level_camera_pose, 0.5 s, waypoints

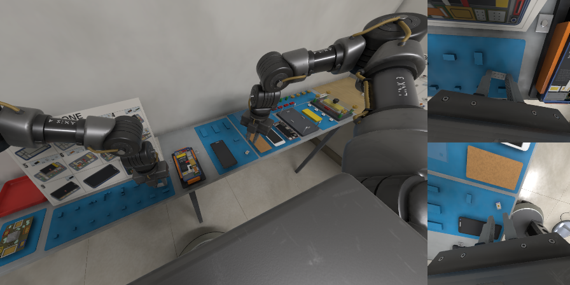R 162 460 405, 0 100 0, 80 0 -60, 19. L -219 552 245, 2 100 1, 97 -2 26, 30. Base. Camera 565, 0 77 64, 100 0 0
R540615351500600500580500440019 L445638311502600501597498526030 B500500500

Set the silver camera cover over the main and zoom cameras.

L455638314502600501596498526030
